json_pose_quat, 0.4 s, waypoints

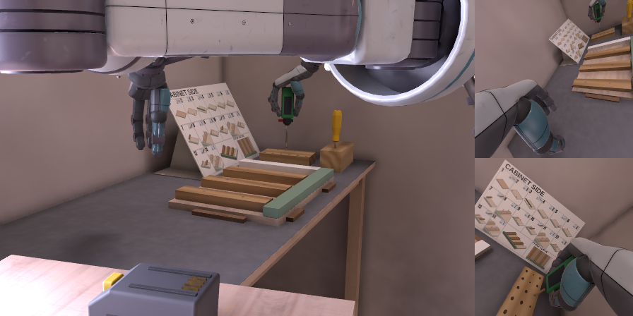R 842 -535 1026, 4 -4 -100, 95 30 2, 37, tips 10 28 152, 30 81 154, 7 91 155. L 531 279 1063, 0 0 -100, -91 40 0, 60, tips 21 -18 154, 29 -98 155, 6 -98 154. Base. Camera -310 905 1259, 68 -70 -21, -72 -69 0
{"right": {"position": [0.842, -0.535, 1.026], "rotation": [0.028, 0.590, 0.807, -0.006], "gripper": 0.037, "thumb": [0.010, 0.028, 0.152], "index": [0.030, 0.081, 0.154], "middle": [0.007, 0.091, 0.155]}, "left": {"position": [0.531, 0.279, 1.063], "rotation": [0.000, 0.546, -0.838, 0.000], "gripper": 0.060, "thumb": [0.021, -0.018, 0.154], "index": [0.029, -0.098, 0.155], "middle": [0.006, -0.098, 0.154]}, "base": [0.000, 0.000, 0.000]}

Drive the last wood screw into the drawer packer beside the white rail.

{"right": {"position": [0.842, -0.535, 1.068], "rotation": [0.027, 0.590, 0.807, -0.006], "gripper": 0.022, "thumb": [0.018, 0.061, 0.143], "index": [0.029, 0.062, 0.148], "middle": [0.007, 0.076, 0.150]}, "left": {"position": [0.532, 0.278, 1.064], "gripper": 0.059, "thumb": [0.022, -0.018, 0.154]}}
